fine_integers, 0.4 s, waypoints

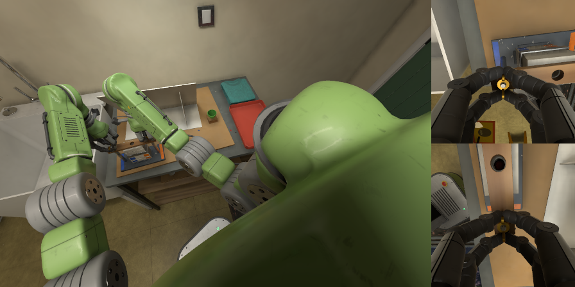R 572 -108 160, -1 0 -100, 88 -47 -1, 0, tips 18 -6 145, 18 6 146, -18 7 146, -18 -5 146. L 641 37 161, -1 1 -100, -54 -84 0, 0, tips 19 6 145, 18 -6 146, -18 -6 145, -18 7 146. Base. Camera 87 -48 728, 39 -37 -84, -68 -73 0
57197,-10785,15952,-26847,-16180,64,0,1808,-641,14540,1842,619,14557,-1842,724,14555,-1842,-542,14570,64108,3701,16058,-30092,8912,117,0,1872,598,14548,1842,-637,14566,-1842,-596,14533,-1842,672,14576,0,0,0

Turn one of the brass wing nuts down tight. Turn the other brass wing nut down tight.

57200,-10771,16079,-29249,-11397,58,85,1818,2164,12627,1842,-3304,11525,-1842,-3295,11469,-1842,3306,11540,64063,3725,16238,-28194,13819,9,71,1876,-2266,12662,1842,3337,11384,-1842,3252,11593,-1842,-3395,11397,40,-45,0
